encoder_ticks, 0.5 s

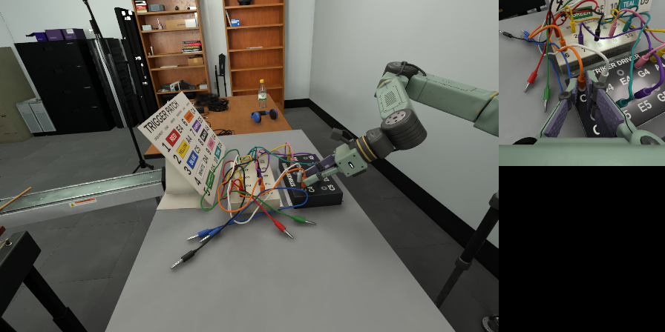R joints 52 101 -90 136 -133 84 96, 737 75 88, 77 -8 -63, -11 -99 -1, 13. Torso joints 600. Base. Camera 761 645 447, 22 -84 -49, -97 -22 -6
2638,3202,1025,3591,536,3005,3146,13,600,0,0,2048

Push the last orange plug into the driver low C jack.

2628,3195,1054,3518,689,2988,3062,0,600,0,0,2048
